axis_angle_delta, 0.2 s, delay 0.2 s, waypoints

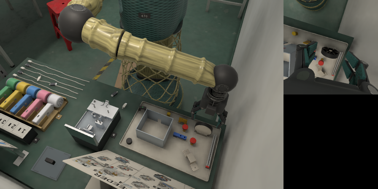R 686 320 102, 0 0 -100, 26 97 0, 86. Base. Camera 1140 167 815, -59 -13 -79, -17 98 -4

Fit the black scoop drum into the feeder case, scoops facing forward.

position: 0.2 0.2 -3.6; rotation: -0.01 -0.07 1.00 0.7
base: 0.0 0.0 0.0
